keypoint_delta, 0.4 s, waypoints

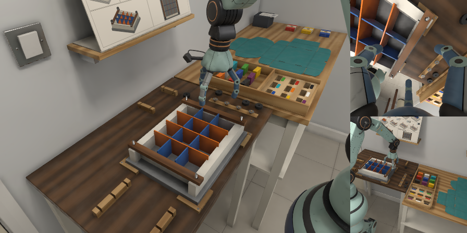R 116 421 668, -5 100 -5, 57 7 82, 119, tips 0 -68 147, 59 34 147, -58 34 146. Base. Camera 554, -1 61 79, 100 2 0

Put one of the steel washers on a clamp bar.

R520512514516503529489497476t500511500i484490500m517490500 B500500500
